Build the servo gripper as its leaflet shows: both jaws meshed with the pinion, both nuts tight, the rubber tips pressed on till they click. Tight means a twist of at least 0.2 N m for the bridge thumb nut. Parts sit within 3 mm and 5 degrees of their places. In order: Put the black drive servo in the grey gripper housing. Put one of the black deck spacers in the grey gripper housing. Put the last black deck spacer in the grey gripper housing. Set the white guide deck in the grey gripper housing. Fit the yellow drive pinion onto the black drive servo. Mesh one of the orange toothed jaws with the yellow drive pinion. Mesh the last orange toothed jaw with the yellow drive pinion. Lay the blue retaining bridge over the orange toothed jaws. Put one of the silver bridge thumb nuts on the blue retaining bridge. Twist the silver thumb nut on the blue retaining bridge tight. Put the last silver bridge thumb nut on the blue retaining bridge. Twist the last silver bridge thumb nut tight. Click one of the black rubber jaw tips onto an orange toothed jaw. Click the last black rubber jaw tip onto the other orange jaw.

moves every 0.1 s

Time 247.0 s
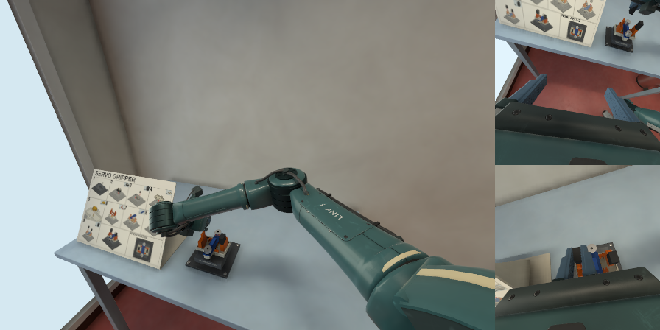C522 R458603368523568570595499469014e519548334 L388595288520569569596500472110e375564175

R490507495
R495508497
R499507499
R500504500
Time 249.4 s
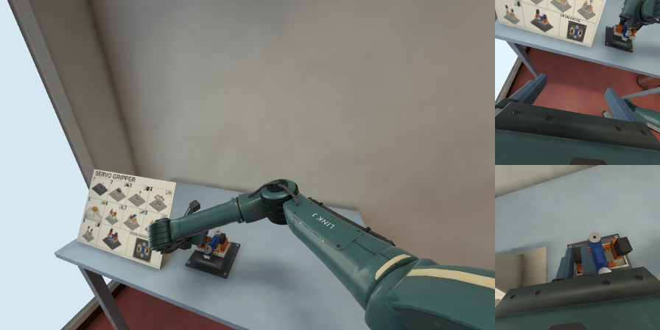C522 R456614368523567571595500470015e515555333 L388595288520569569596500472110e374564175

R500502500
R501500500499499500500
R501498499
hold
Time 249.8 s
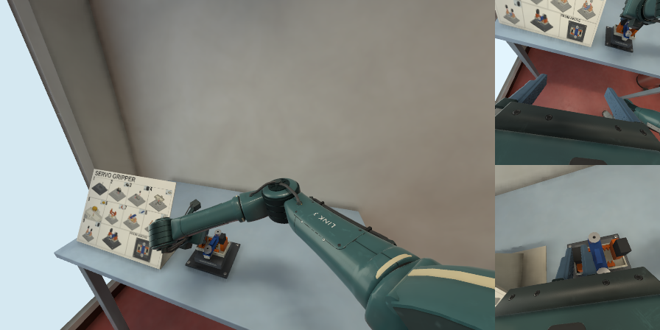C522 R456614367522568570596499471015e516555333 L388595288520569569596500472110e375564175

hold
hold
R500500500
R500502500
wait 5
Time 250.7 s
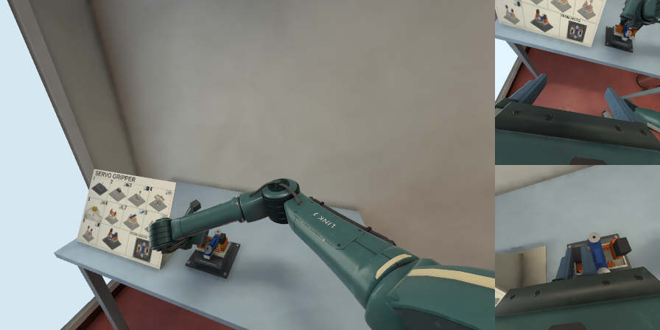C522 R456614367522567571596499471015e516555333 L388595288520569569596500472110e375564175

R500501500500500500510
R500501500500500500507
hold
hold
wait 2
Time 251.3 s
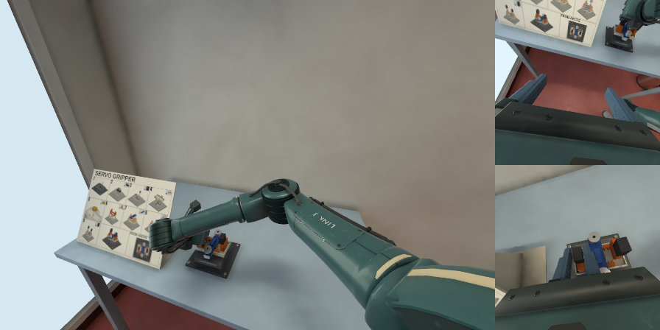C522 R456614367522567571596499471022e516555333 L388595288520569569596500472110e375564175

R500487501
R500475499500500500510
R497471491 L500500500
R495472482500500500523
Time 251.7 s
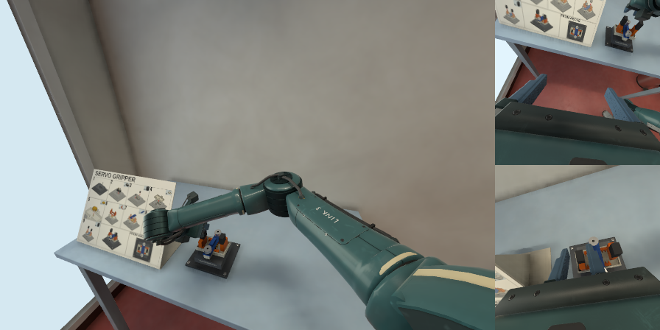C522 R456604364522567571596500471036e517551333 L388595288520569569596500472110e374564175

R492475474e490483498
R490479469500500500522e485478494
R490482469e483475492
R492484472500501500513e483471490
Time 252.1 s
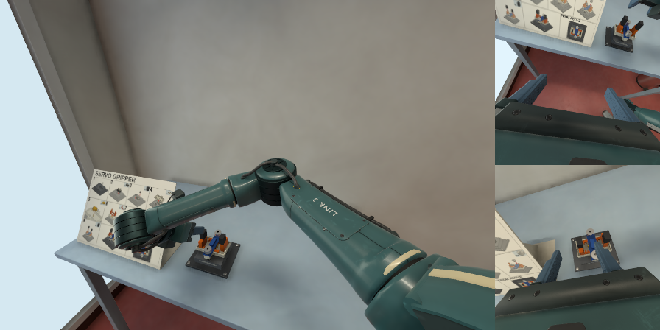C522 R452595351521567571596500471067e511541331 L388595288520569569596500472110e375564175

R494487478e485475490
R495491484e490482492
R497496491e496491496
Re497497498
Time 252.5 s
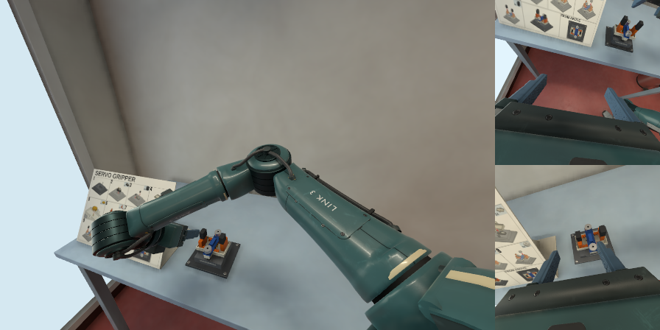C522 R450591345522567571596500471070e507533328 L388595288520569569596500472110e375564175

hold
hold
hold
hold
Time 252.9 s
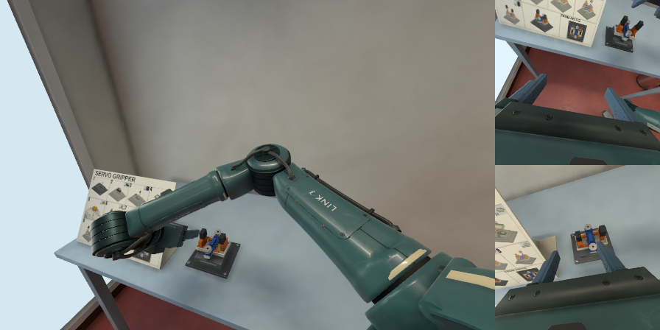C522 R450592346522567571596500471070e507533328 L388595288520569569596500472110e375564175

hold
hold
hold
hold
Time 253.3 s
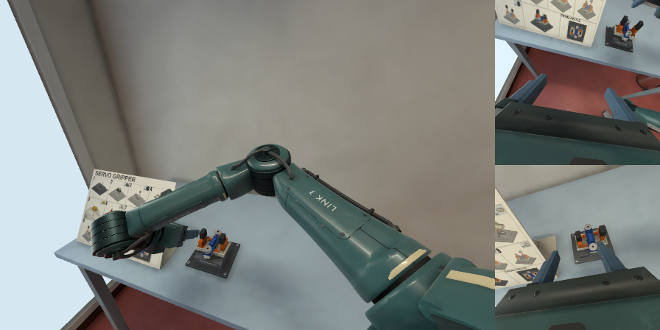C522 R450592346522567571596500471070e507533328 L388595288520569569596500472110e375564175

done
